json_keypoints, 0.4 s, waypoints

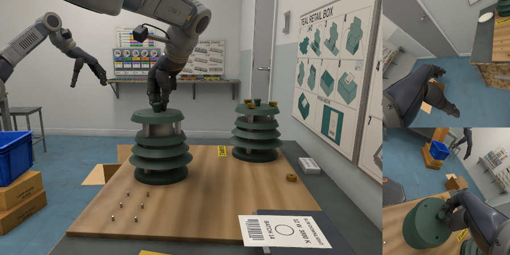R 452 -198 195, 0 1 -100, 9 100 1, 0, tips 12 40 123, 27 52 124, 7 48 122, -10 43 56, -22 42 51. L 435 274 218, 0 0 -100, -100 0 0, 96, tips 15 12 123, 21 -106 124, 4 -106 125, -13 -107 122, -28 -104 102. Base. Camera 67 -813 321, 60 76 -25, 79 -62 0
{"right": {"points": [452.1, -199.9, 315.1, 451.1, -208.1, 194.9, 452.9, -188.2, 195.2], "thumb": [11.8, 39.7, 122.6], "index": [26.8, 52.1, 124.0], "middle": [6.6, 48.4, 121.8], "ring": [-10.4, 43.0, 55.6], "little": [-21.9, 41.6, 50.8]}, "left": {"points": [435.6, 274.2, 338.1, 377.3, 274.2, 218.2, 493.3, 274.1, 218.0], "thumb": [15.0, 12.0, 123.1], "index": [21.1, -105.7, 124.2], "middle": [4.0, -106.2, 125.3], "ring": [-12.6, -106.9, 121.5], "little": [-28.2, -104.4, 102.2]}, "base": [0.0, 0.0, 0.000]}

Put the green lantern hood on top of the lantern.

{"right": {"points": [450.5, -202.1, 325.4, 449.3, -211.9, 205.4, 451.0, -192.0, 205.5], "thumb": [17.7, 62.9, 112.0], "index": [20.8, 41.7, 119.5], "middle": [5.2, 43.4, 119.1], "ring": [-10.6, 43.4, 55.4], "little": [-21.5, 41.6, 50.7]}, "left": {"points": [436.1, 273.2, 338.4, 377.9, 273.3, 218.6, 493.9, 273.2, 218.3]}, "base": [0.0, 0.1, 0.001]}
